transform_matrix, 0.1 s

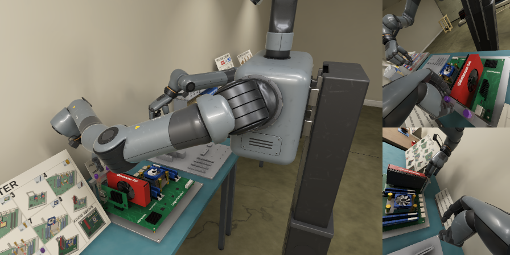R 533 -184 209, 0 0 -100, 74 67 0, 7, tips 16 30 124, 25 63 125, 6 44 74, -13 40 67. L 591 111 152, 0 2 -100, 57 82 1, 20, tips 17 -28 124, 25 -65 125, 6 -65 124, -13 -40 64. Base. Camera -32 741 702, 37 -83 -43, -91 -41 0
right matrix: -0.668 0.744 0.001 0.533 0.744 0.668 0.001 -0.184 0.001 0.001 -1.000 0.209; gripper: 0.007; thumb: 0.016 0.030 0.124; index: 0.025 0.063 0.125; middle: 0.006 0.044 0.074; ring: -0.013 0.040 0.067
left matrix: -0.824 0.566 -0.002 0.591 0.566 0.824 0.018 0.111 0.012 0.014 -1.000 0.152; gripper: 0.020; thumb: 0.017 -0.028 0.124; index: 0.025 -0.065 0.125; middle: 0.006 -0.065 0.124; ring: -0.013 -0.040 0.064
base: 0.000 0.000 0.000

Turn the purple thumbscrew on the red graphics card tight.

right matrix: -0.668 0.744 0.001 0.533 0.744 0.668 0.001 -0.185 0.000 0.001 -1.000 0.209; gripper: 0.008; thumb: 0.016 0.029 0.124; index: 0.025 0.062 0.125; middle: 0.006 0.044 0.075; ring: -0.013 0.041 0.066
left matrix: -0.991 0.131 0.000 0.590 0.131 0.991 0.010 0.108 0.001 0.010 -1.000 0.153; gripper: 0.019; thumb: 0.017 -0.029 0.124; middle: 0.006 -0.066 0.124; ring: -0.013 -0.040 0.066
